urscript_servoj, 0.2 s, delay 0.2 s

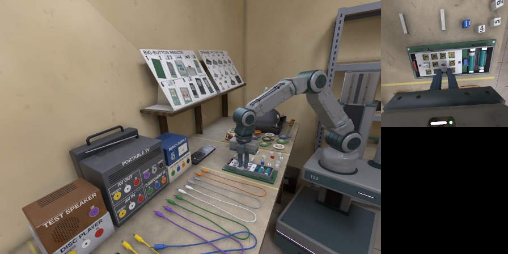R joints 36 31 13 82 -8 68 -35, 561 -255 40, 0 0 -100, -24 97 0, 14. Torso joints 265. Base. Camera 1153 122 479, -60 -73 -33, -75 66 -9
servoj([0.6228, 0.5396, 0.2295, 1.4356, -0.1331, 1.1833, -0.6145])
rq_move(223)
set_torso([0.265])
set_base([0.000, 0.000, 0.0000])

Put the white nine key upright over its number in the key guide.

servoj([0.6231, 0.5413, 0.2298, 1.4328, -0.1318, 1.1869, -0.6156])
rq_move(189)
set_base([0.000, 0.000, 0.0005])
